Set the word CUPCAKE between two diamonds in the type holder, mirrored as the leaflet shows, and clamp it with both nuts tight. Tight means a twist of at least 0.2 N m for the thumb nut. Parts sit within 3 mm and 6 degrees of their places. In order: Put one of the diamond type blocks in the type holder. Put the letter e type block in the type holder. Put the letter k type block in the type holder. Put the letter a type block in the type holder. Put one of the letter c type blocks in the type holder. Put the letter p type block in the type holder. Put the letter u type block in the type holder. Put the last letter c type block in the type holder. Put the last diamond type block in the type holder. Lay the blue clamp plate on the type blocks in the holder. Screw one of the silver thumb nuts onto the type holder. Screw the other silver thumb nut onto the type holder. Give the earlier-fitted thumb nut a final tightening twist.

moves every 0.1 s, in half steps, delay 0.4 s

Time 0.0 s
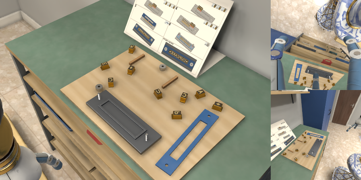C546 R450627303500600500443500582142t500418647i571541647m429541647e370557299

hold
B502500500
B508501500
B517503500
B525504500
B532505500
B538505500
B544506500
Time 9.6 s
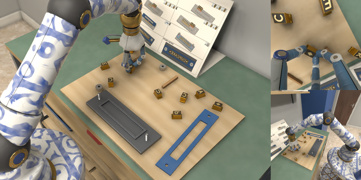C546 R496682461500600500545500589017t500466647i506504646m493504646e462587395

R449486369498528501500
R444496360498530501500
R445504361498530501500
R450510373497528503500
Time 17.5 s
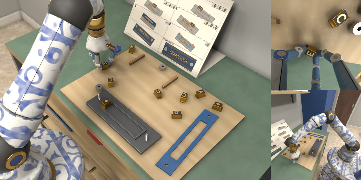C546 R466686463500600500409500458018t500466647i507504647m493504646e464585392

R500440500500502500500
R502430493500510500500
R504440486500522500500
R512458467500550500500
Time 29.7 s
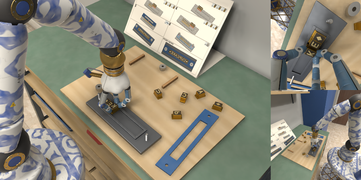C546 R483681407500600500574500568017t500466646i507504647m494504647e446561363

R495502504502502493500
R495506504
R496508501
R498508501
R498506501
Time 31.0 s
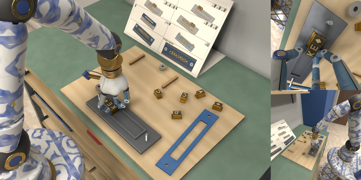C546 R483683408503600501574497567017t500466646i507504647m493504647e445562364

Rt500509501i500500501m500500501
Ri499499500m501499500
hold
Ri499499500
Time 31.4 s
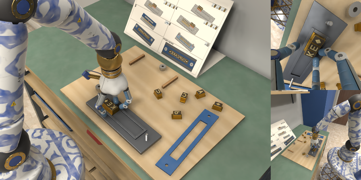C546 R482683408503600501574497567040t500449646i514509646m486509646e445562364

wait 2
R500472500
R503448500
R513450503500502500500
R529470507498504501500
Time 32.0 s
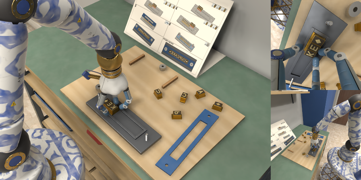C546 R482683408503600501574497567034t500456647i513508647m486508646e445562364

R568484516500510503500
R603492524501514502500
R626498531500516500500
R635500531500518500500
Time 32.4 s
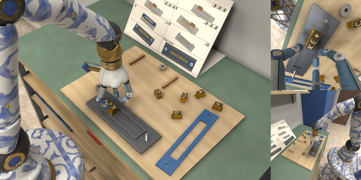C546 R484674409503600501575497566034t500456647i513508647m486508646e442560360

R638500532500518500500
R639502530500518500500
R638502532500518500500
R638504532502518499500
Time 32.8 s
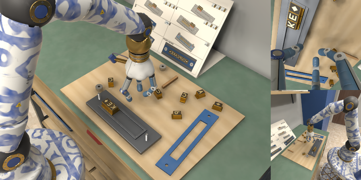C546 R506672414502600500581499559034t500456647i513508647m486508646e452565366

R634510530502518499500
R621520527502518499500
R585536521502512499500
R549546512502506499500
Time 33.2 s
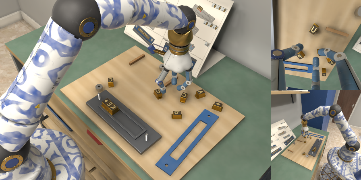C546 R535672420500600499588501547034t500456647i513508647m486508646e471579375

R519532505
hold
hold
R500498500500500497500
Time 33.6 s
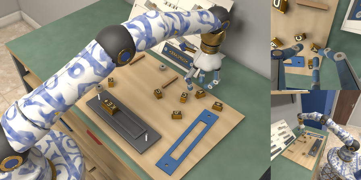C546 R556677425499600499592502538034t500456647i513508647m486508646e487602382

hold
R500500500
hold
R504506499
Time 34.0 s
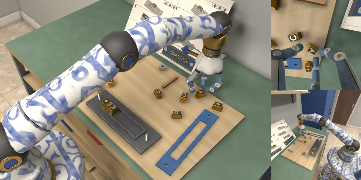C546 R557680425499600500593501537034t500456647i513508647m486508646e489607383

R509510498
R507520499
R502528499
R500522500
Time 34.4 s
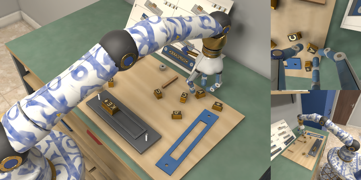C546 R557680425500600500593500537034t500456647i513508647m486508646e489606383

R500508500
hold
hold
hold
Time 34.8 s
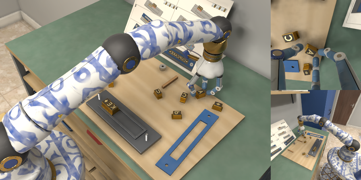C546 R558685425500600500593500537034t500456647i513508647m486508646e490609383

Rt500510500i494496500m507496500
hold
Rt500507500
Ri497498499
Rt500502500i496498499m502498500
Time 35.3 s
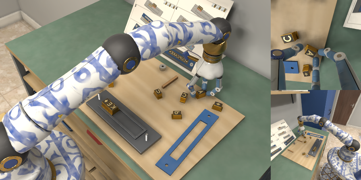C546 R559685425500600500593500537034t500456647i513508647m486508646e490609383

Rt500504499i495497498m503497499
Rt500505499i494496498m503496499
Rt500505499i495496497m504496498
Rt500506498i496496497m504495497
Rt500507498m504495496
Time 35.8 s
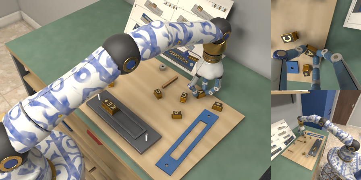C546 R559685425500600500593500537019t500465647i507505647m492505647e490609383

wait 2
R500468500
R499440498
R489432496
R472444492500496500500
R438462481500490500500
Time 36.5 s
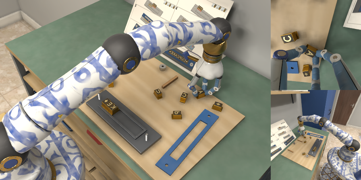C546 R558685425500600500593500537017t500466647i506504647m493504647e490609383

R402474469500486500500
R377484461498484501500
R369492460498482501500
R369498460500480503500
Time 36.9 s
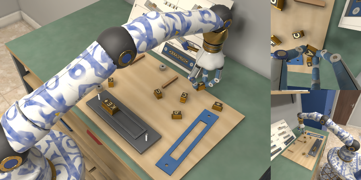C546 R556674424500600500592500538017t500466647i506504647m493504646e487602382

R369498460500480503500
R370498459498482501500
R370498459497482503500
R374502461498482504500
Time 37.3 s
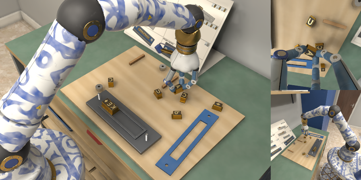C546 R533670417501600500587499549017t500466647i506504647m493504646e470578374

R385508465498482504500
R420518475500488503500
R453528487498494501500
R477538501
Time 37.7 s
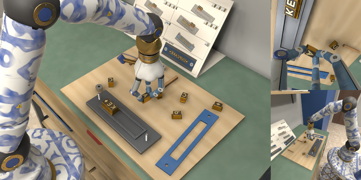C546 R506671409502600500580498560017t500466647i506504647m493504646e453564364

R485540507
R494526508
R498510504
R500500500
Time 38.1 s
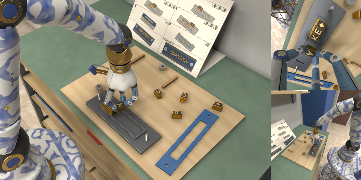C546 R488674403501600501574499567017t500466647i506504647m493504646e443560359

hold
hold
R498502501501498504500
R495504504499496506500
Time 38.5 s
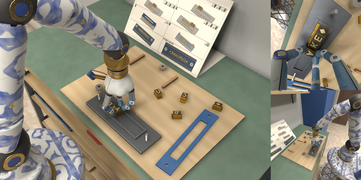C546 R486680404501600500574500567017t500466647i506504647m493504646e446561362

R495506504
R497506503
R498506501
R498506501
R498504501
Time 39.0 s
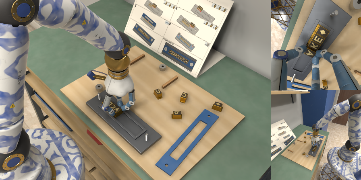C546 R486681405498600500573501568017t500466647i506504647m493504646e447562362

hold
hold
Rt500490500i508504500m494503500
Rt500482499i507504500m493504500
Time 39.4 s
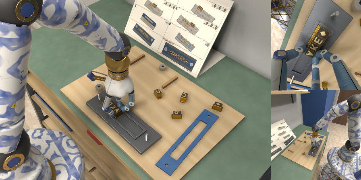C546 R486682405498600500573502568017t500466647i506504646m492504646e448562363

Rt500481499i507504500m493504500
R500500500t500494499i505503500m495503500
Rt500505500i502501500m499501500
Rt500508501i500500501m501500501
hold
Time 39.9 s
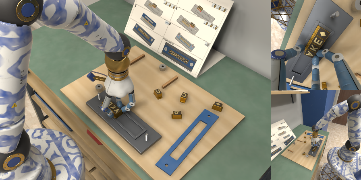C546 R485682405498600500573502568029t500457646i510506646m489506646e448562363

hold
Rt500501500i500499500
hold
hold
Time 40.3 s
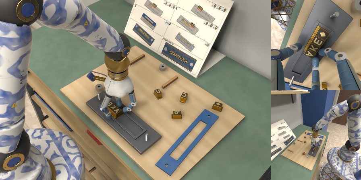C546 R485683405498600500573502568037t500454646i514509646m485508647e448562364

R500472500
R500446503
R498450510500494500500
R492470525501484502500
R485486557500464500500
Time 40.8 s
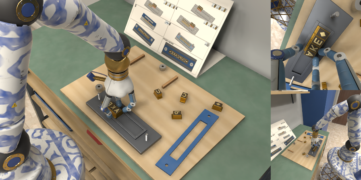C546 R485682405498600500573502568034t500456646i514508647m486508647e448562364

R473492587502444499500
R467496608502432499500
R465500615502428499500
R465508612502428499500
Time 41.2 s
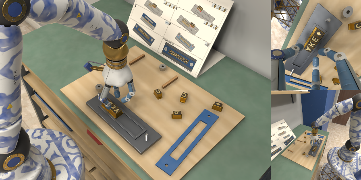C546 R484673409498600500567501574034t500456646i514508647m486508647e444560360

R468518602503434497500
R477534573504454499500
R488542541503474500500
R497530515
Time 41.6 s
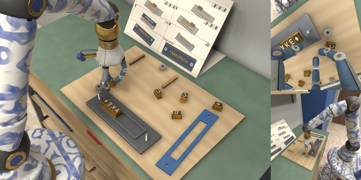C546 R478673431499600499524501597034t500456646i514508647m486508647e448564370

hold
R499502498502500499500
hold
hold
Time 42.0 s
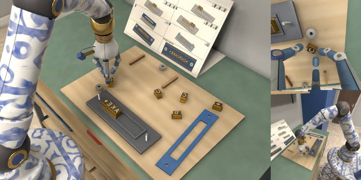C546 R474679445500600499494501600034t500456646i514508647m486508647e452571381

R508506501
R514516504500498500500
R511526504
R503528500
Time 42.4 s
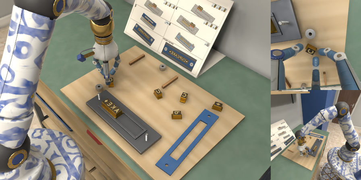C546 R474680445500600500494500600034t500456646i514508647m486508647e453572382

R499520498
hold
R500500500
hold
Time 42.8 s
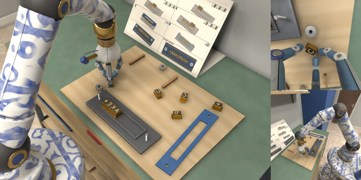C546 R475684445500600500493500600034t500456646i514508647m486508647e454573383

hold
hold
Rt500510500i493496500m507496500
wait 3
Rt500502500i496498498m503498498
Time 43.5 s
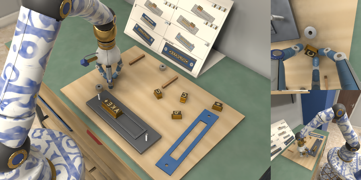C546 R475686445500600500493500600034t500456646i514508647m486508647e455574384

Rt500504500i496497497m503497497
Rt500505500i496496497
Rt500506499i496496497m503496497
Rt500506498
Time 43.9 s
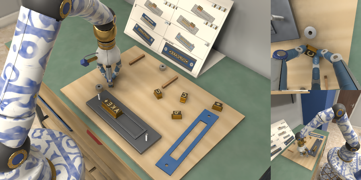C546 R475686446500600500493500600020t500465647i508505647m492505648e455574384

Rt500507497i497496498m504496497
hold
hold
R500470500
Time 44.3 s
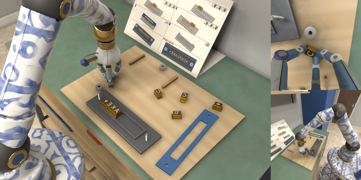C546 R475686445500600500493500600018t500466647i506504646m493504646e455574384

R502440499
R505432488500506500500
R511442470500516500500
R523458434500538500500
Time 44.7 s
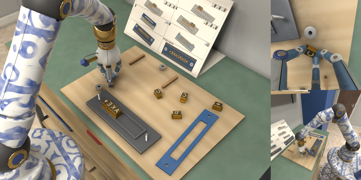C546 R475686445500600500493500600017t500466646i506504646m493504646e455574384

R534474400498558501500
R542486375498570501500
R545496367498574501500
R545504369498574501500
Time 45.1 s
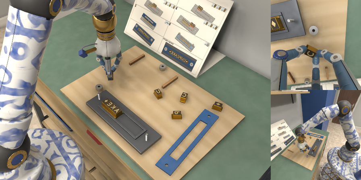C546 R476674443500600500499500600017t500466646i506504646m493504646e451569378

R540510382497568500500
R528520415497548500500
R515530452497526500500
R503540485497512500500
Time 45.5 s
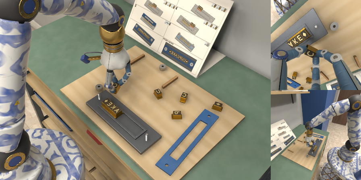C546 R484670419500600501544499590017t500466646i506504646m493504646e446562364

R493542504
R492526506
R497508503
R500500500
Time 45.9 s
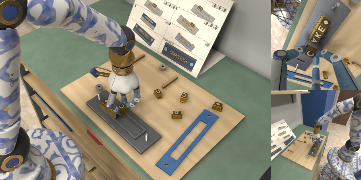C546 R490675400500600501573499569017t500466646i506504646m493504646e444560358

hold
hold
hold
R498500501503498503500
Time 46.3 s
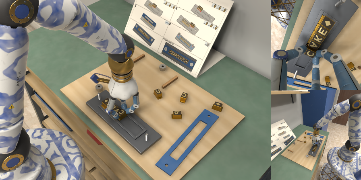C546 R489680401500600500574500567017t500466646i506504646m493504646e447561361

R497504503504498505500
R497506503
R497508503501500502500
R497506503
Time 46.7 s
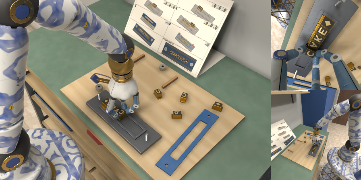C546 R489680401500600500574500567017t500466646i506504646m493504646e447561361

R498506501
hold
hold
hold
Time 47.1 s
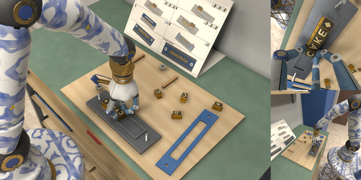C546 R489682401498600502573500568017t500466646i506504646m493504646e448562361

Rt500486500i507504500m493504500
Rt500482499
Rt500481499i507504500m493504500
R500500500t500496500i505503500m495503500
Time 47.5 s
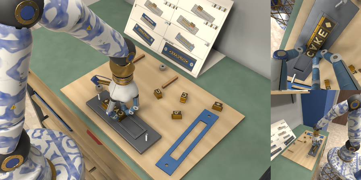C546 R489683401498600502573500568017t500466646i506504646m493504646e449562362

Rt500506501i502501501m499501501
Rt500508501i500500501m501500501
Rt500506501
Rt500503500i499499500
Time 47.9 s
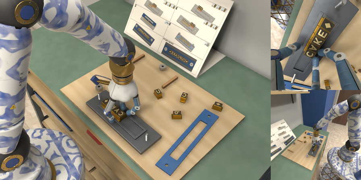C546 R489683402498600502573500568039t500448646i513508646m486508646e449562362

Rm501499500
hold
hold
R500472500
